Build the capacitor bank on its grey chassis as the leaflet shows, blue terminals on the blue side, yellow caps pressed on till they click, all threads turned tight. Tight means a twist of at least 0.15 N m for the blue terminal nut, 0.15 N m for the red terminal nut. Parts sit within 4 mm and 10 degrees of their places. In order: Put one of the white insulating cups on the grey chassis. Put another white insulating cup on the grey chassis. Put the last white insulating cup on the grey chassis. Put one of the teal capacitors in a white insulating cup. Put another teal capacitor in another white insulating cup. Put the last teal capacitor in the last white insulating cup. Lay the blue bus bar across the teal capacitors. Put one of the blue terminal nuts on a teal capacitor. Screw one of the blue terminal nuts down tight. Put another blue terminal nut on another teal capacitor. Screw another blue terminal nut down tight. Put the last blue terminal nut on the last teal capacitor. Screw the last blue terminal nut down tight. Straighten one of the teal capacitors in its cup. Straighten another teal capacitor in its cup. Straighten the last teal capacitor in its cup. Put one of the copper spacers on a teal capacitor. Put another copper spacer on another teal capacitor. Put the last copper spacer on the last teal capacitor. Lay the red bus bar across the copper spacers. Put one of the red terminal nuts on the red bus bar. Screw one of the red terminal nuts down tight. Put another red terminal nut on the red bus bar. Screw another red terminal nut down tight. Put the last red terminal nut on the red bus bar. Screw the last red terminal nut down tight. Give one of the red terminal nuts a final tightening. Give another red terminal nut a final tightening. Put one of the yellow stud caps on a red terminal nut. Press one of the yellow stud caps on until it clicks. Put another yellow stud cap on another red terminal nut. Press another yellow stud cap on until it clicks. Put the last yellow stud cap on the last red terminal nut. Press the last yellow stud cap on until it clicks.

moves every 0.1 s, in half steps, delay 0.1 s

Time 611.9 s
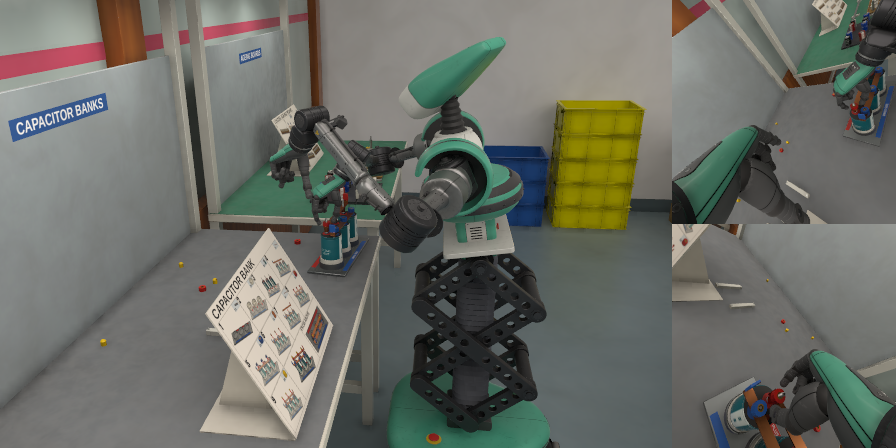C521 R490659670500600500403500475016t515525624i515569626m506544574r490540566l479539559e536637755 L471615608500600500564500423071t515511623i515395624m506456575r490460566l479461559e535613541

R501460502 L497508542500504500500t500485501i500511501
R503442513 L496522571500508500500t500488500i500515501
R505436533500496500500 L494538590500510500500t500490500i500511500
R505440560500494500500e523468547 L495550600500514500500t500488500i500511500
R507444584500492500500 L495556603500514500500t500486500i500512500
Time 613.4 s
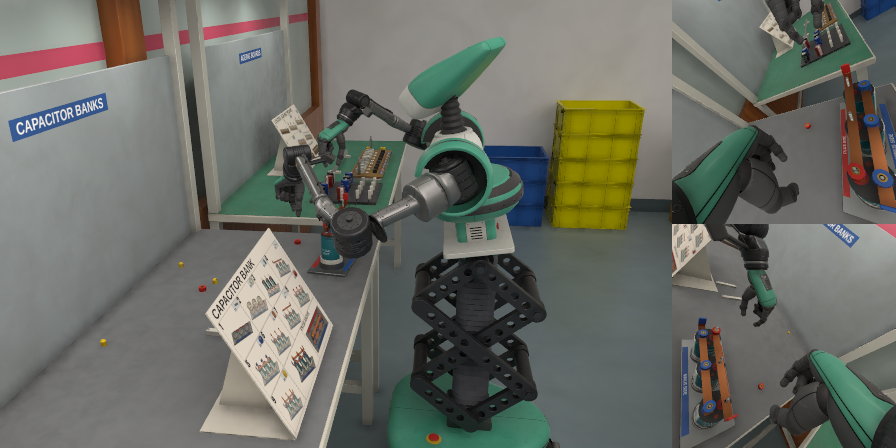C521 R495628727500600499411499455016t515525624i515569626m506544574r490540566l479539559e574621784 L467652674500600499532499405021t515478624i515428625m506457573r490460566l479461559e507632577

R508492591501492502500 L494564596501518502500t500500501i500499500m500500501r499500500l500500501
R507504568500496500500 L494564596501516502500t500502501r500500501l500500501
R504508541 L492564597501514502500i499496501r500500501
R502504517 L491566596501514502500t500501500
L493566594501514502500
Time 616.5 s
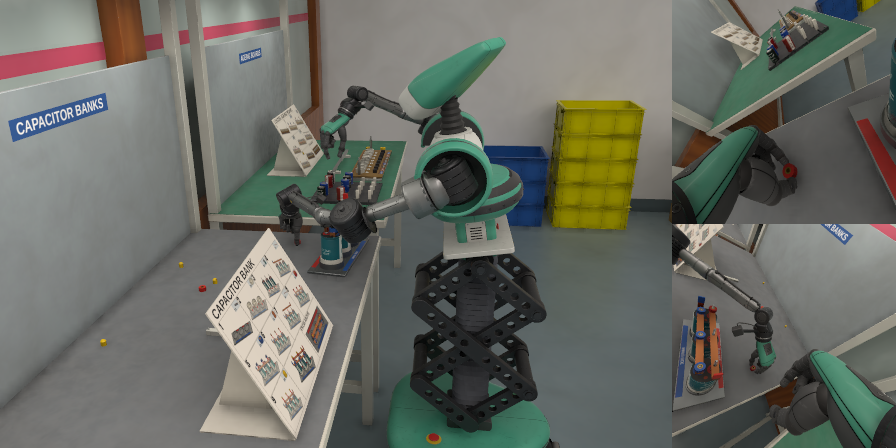C521 R497628745500600499413499450016t515525624i515569626m506544574r490540566l479539559e588614787 L463694718500600500508500400008t515470625i515436626m506457574r490460566l479461560e508642624

Lt501492497i502509497m500500497r500500497l500500498
Lt501489496i502511496l501500497
Li501510497m500500497r500500497
Li501510497m500500497r500500497l501499497
Lt501489497m500500497r500500497
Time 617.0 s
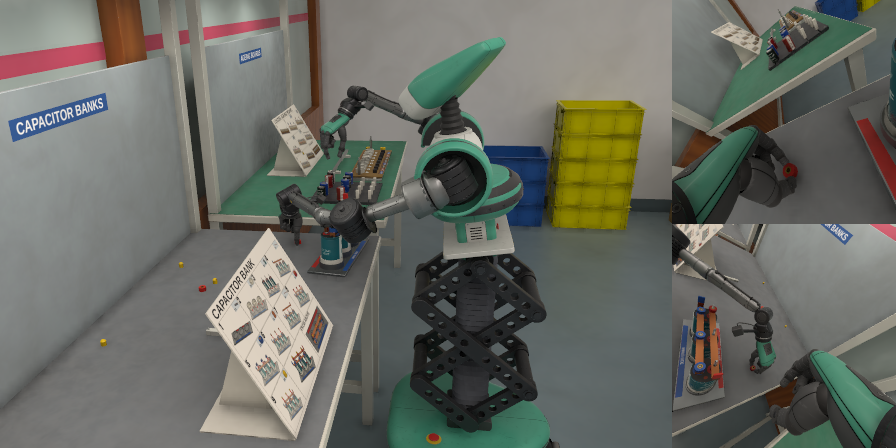C521 R497628745500600499413499450016t515525624i515569626m506544574r490540566l479539559e588614787 L463694718500600500508500400007t515469624i515438625m506456570r490460562l479460556e508642624

Li502511497m500500497r500500497l500500498
Lm500500497r500500497l500500498
Lm500500497l500500498
Lm500500497r500499498l500499498
hold
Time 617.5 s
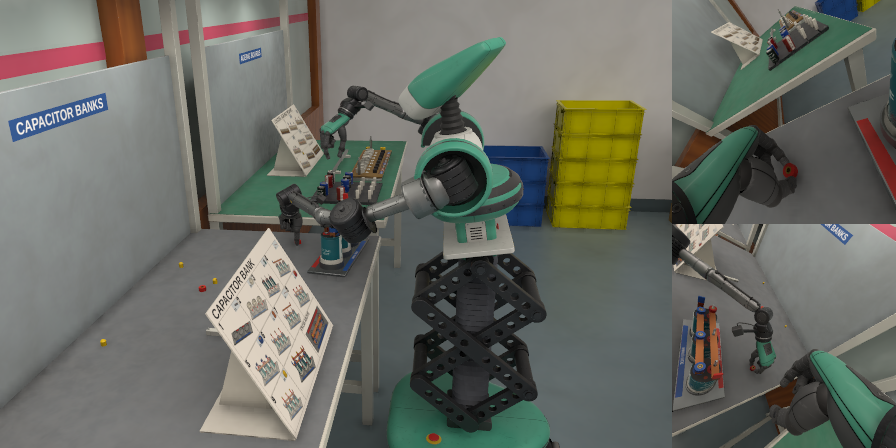C521 R497628745500600499413499450016t515525624i515569626m506544574r490540566l479539559e588614787 L463694718500600500508500400007t515469624i516438625m507456566r490460558l479460553e508642624

Lm500499498r500499498l500499498
hold
L500498497
Lm500499499r499498499
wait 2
L500476500
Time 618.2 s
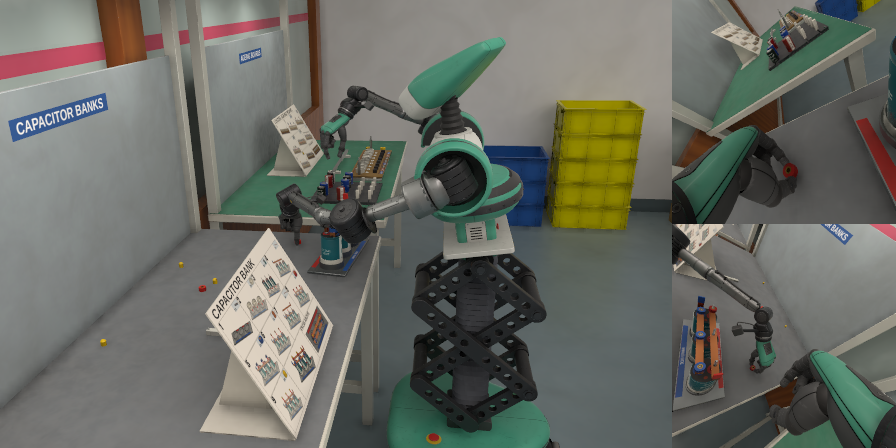C521 R497628745500600499413499450016t515525624i515569626m506544574r490540566l479539559e588614787 L463694718500600500508500400008t515469624i516438625m507454563r490457556l478459551e508642624

L502450499500498500500
L507420499500492500500
L516408497500484500500
L533402495498478501500
L549406492497474500500e482474465
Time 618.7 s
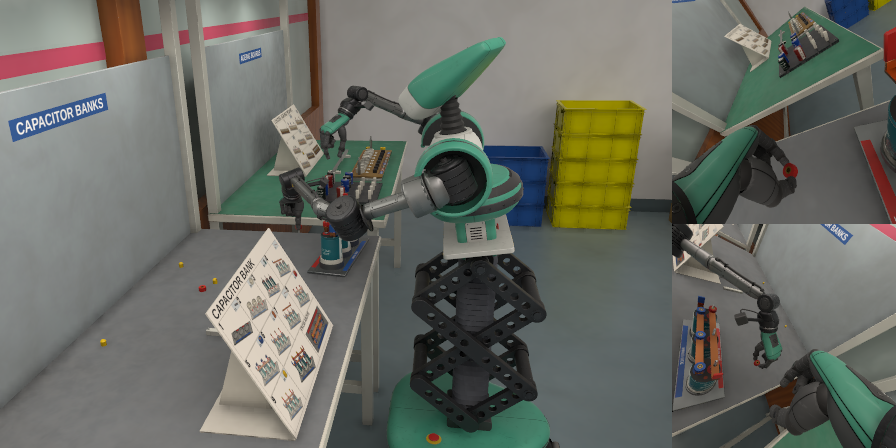C521 R497628745500600499413499450016t515525624i515569626m506544574r490540566l479539559e588614787 L465678718500600500515500401008t515469624i516438625m507454563r490457556l478459551e505639620

L564414491499472498500
L573422489499472498500
L581432490499472498500
L587438490499470498500
L591446489499472498500
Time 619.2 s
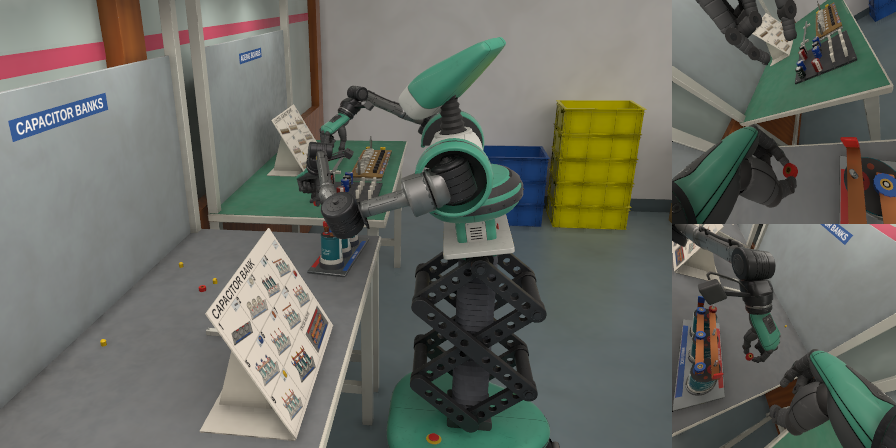C521 R497628745500600499413499450016t515525624i515569626m506544574r490540566l479539559e588614787 L485656715500600500542500409008t515469624i516438625m507454563r490457556l478459551e502634612

L591450489499474498500
L581462490499480498500
L567476491499484498500
L543498494
L521512497499496498500
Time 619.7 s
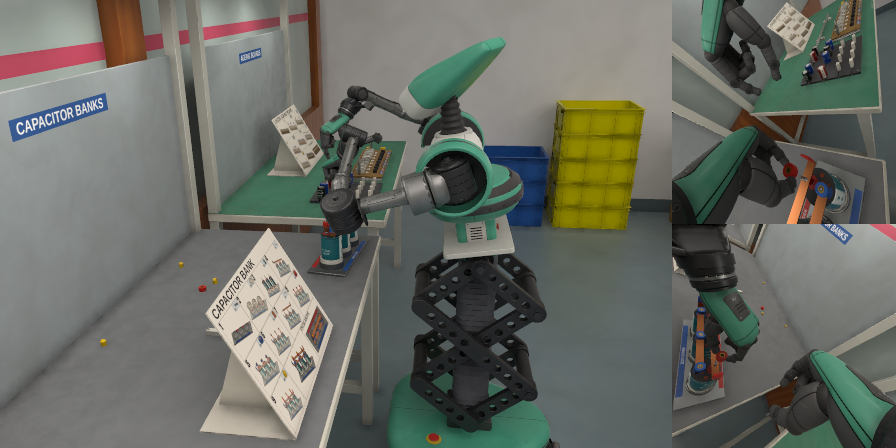C521 R497628745500600499413499450016t515525624i515569626m506544574r490540566l479539559e588614787 L503648713500600500556500417008t515469624i516438625m507454563r490457556l478459551e502632615

L506514500
hold
L500500500
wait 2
L496502498
L493504495
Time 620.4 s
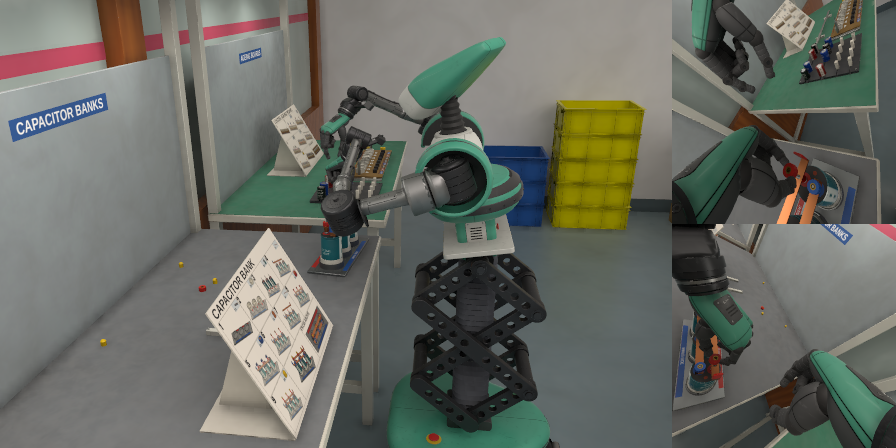C521 R497628745499600499413499450016t515525624i515569626m506544574r490540566l479539559e588614787 L504650713500600500557500418008t515469624i516438625m507454563r490457556l478459551e502633615

L492506497
L493508495e498498491
L496510498
L499510498t502488497
L500510500
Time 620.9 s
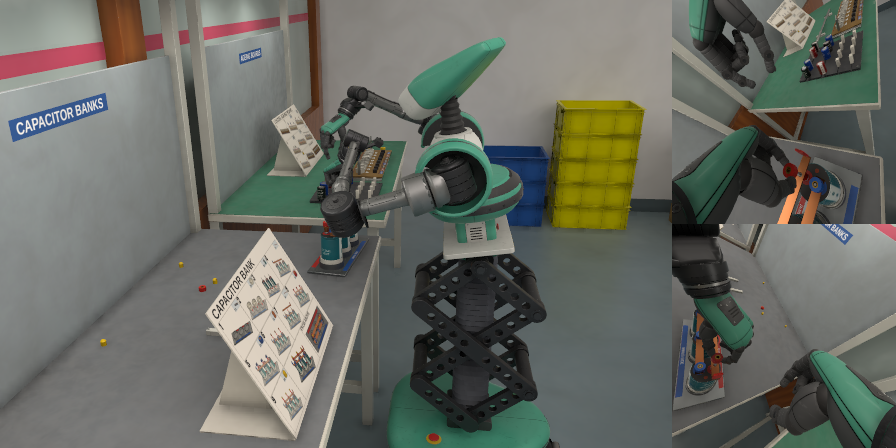C521 R497628745500600499413499450016t515525624i515569626m506544574r490540566l479539559e588614787 L502652712500600500557500418008t515469624i516438625m507454563r490457556l478459551e502634613

L500512500
L500512500
L500512500
L502510499
L502510499
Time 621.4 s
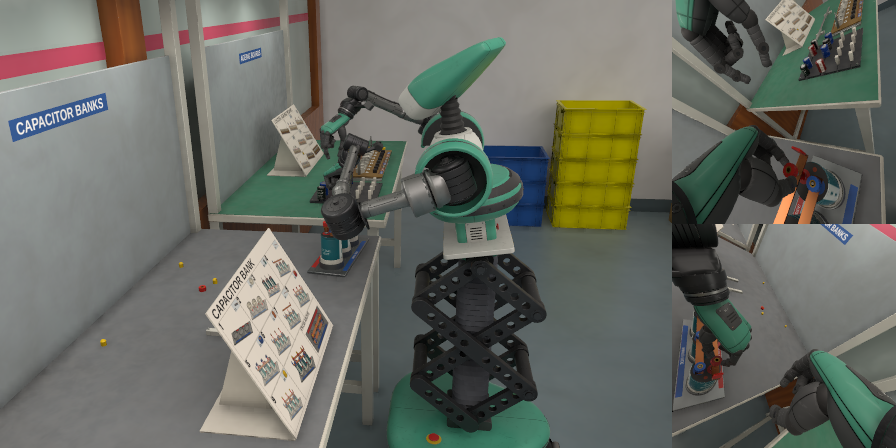C521 R497628745500600499413499450016t515525624i515569626m506544574r490540566l479539559e588614787 L502656712500600500557500418008t516468624i516437625m507454563r490457556l478459551e502635612

L500510500
L500512500
L500512500
L502510499
L502506499
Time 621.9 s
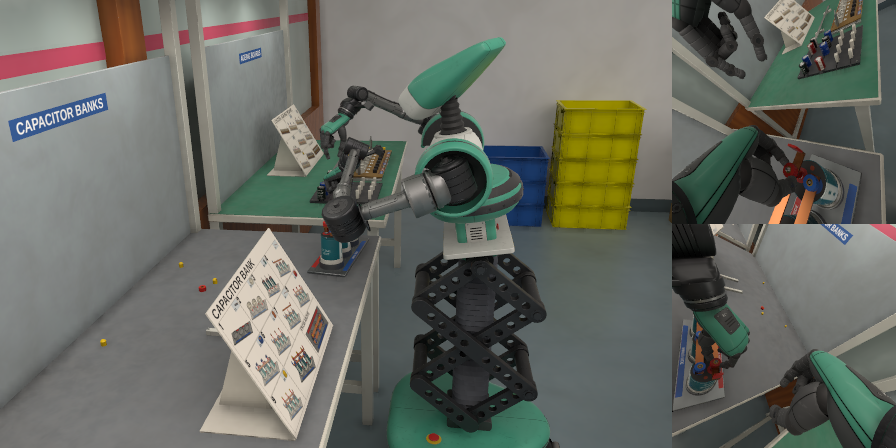C521 R497628745500600499413499450016t515525624i515569626m506544574r490540566l479539559e588614787 L502658712500600500557500418008t516468624i516437625m507454563r490457556l478459551e503636612

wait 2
Lt501492498i501509498
Lt500497499i500503499
Lt500501500i500499500
Lt500501500
L499500498t500502500i500499500
Lt500503500i500498500
Lt500503500i500497500
Li500498500m500500501
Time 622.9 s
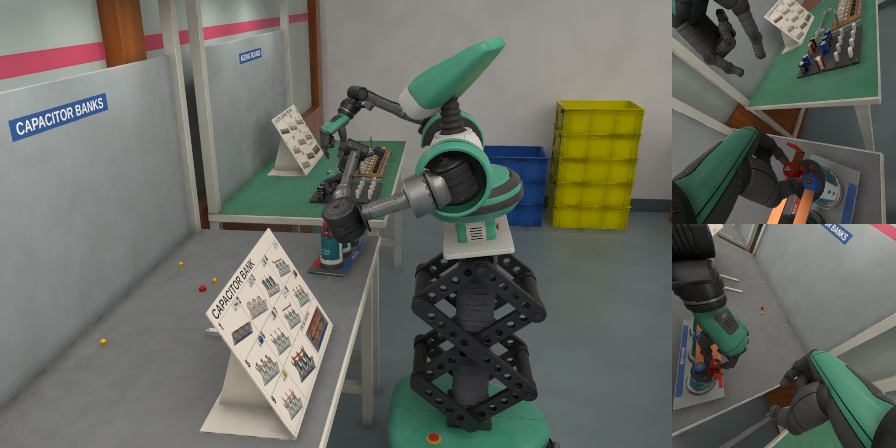C521 R497628745500600499413499450016t515525624i515569626m506544574r490540566l479539559e588614787 L502659712500600500557500418013t516472624i515433626m507454563r490457556l478459551e503637611

Lt500502500m500501505r500503503l500501501
Lm500500506r500502506l500502505
Lm500501504r500501505l500501504
L504498502m500500502r500500503l501501506
L507496502m500500502r500500502
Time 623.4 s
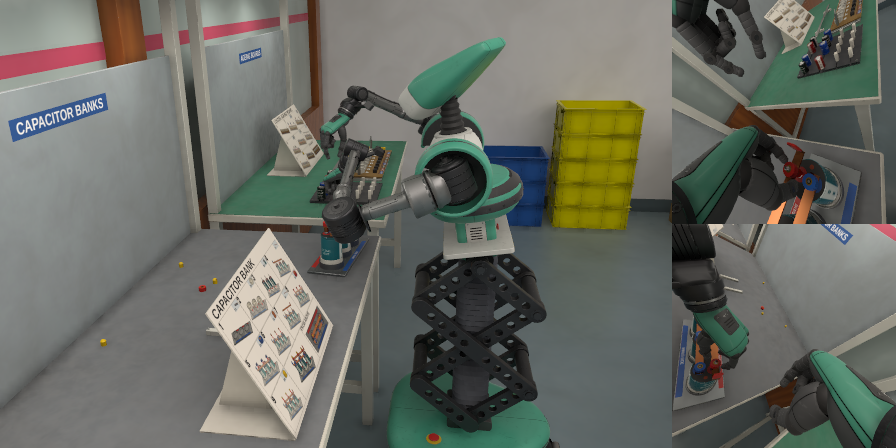C521 R497628745500600499413499450016t515525624i515569626m506544574r490540566l479539559e588614787 L502659712500600500557500418015t516474624i515432626m507456569r490460561l478460556e503637611

Lr500500502l501501504
Lt499500500i500501499m499500502r500500502
Lm499500502r500500502
Lm500500502r500500502
Lm500500502r500500502
hold
Lt500498500m500501502
Lt500495500i499503500
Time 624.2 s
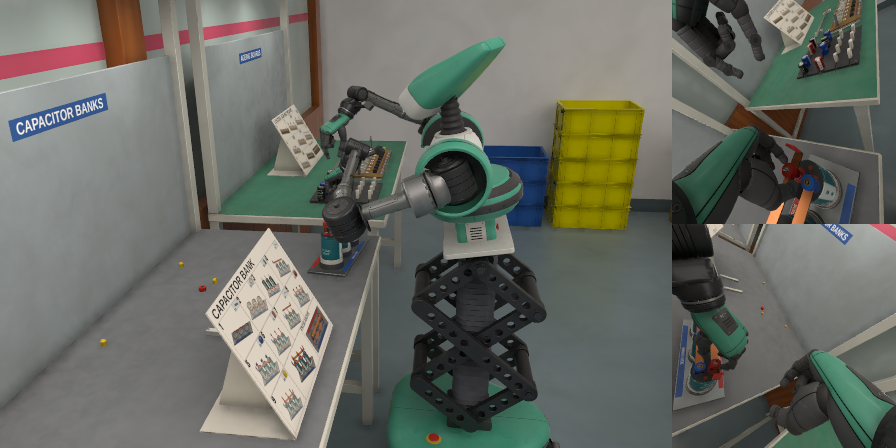C521 R497628745500600499413499450016t515525624i515569626m506544574r490540566l479539559e588614787 L503658712500600500557500418015t515474624i516433625m506456573r490460566l479461560e503637612

hold
Lt500496500i500504500
Lt500496500i500499500
Lt500498500i500498500
Lt501497499i501505499
Lt501493498i501510498m500500497r500500497l500499498
Lt501492497i501511497l501500497
Lt501491497m500500497r500500497l501500497
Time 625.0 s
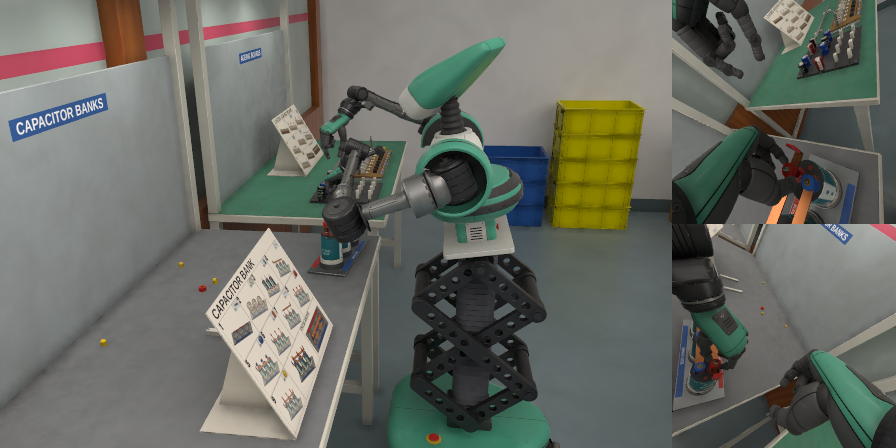C521 R497628745500600499413499450016t515525624i515569626m506544574r490540566l479539559e588614787 L503658712500600500557500418007t515468624i515435625m506457573r490460565l479461559e503637612

Lm500500497r500500497l501499497
Lt501490497m500500497r500500497l501499497
Lm500500497r500500497
Lm500500497r500499497l500500498
hold
